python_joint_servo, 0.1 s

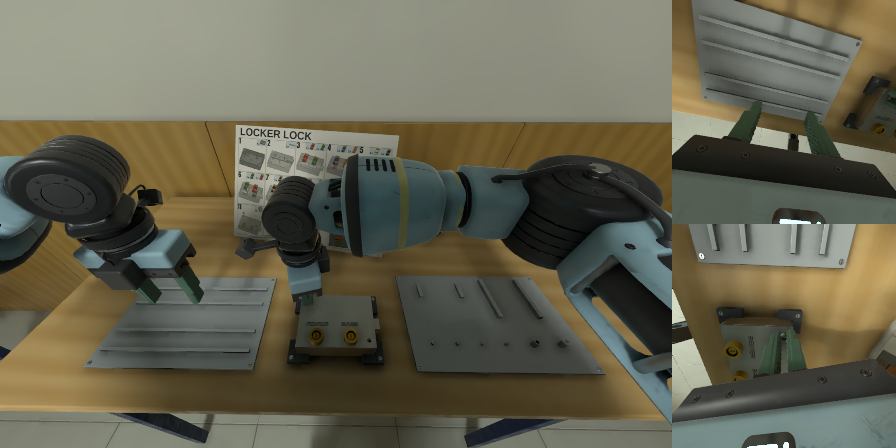R joints 126 4 -98 90 97 -83 -19, 454 58 56, 0 0 -100, 97 25 0, 10. L joints 127 60 -85 125 100 -97 65, 411 261 126, 0 0 -100, 0 -100 0, 60. Torso joints 382. Base. Head 0 40. Camera 208 0 444, 77 0 -64, 0 -100 0
right.servo_j([2.191, 0.066, -1.704, 1.572, 1.692, -1.448, -0.333])
right.gripper.move(0.010)
left.servo_j([2.208, 1.050, -1.492, 2.179, 1.741, -1.692, 1.143])
left.gripper.move(0.060)
torso.move(0.382)
base.move(0.000, 0.000, 0.000)
head.move(0.001, 0.699)

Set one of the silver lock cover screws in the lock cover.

right.servo_j([2.188, 0.066, -1.706, 1.573, 1.689, -1.446, -0.332])
right.gripper.move(0.006)
